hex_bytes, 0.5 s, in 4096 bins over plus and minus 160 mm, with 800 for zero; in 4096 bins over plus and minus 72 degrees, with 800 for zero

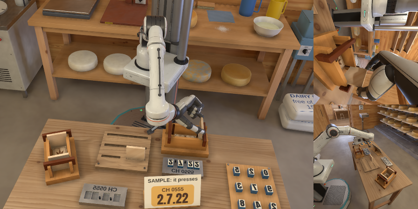R 249 918 931, 80 59 -4, 6 -1 100, 48, tips 22 20 177, 22 114 178, 9 65 89, -14 61 80, -31 59 73. Base. Camera 1074, 4 66 75, 100 -6 0

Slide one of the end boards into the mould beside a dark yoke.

9567F98F4800800800C2F800800800800800800800800800800800800800800800800800800
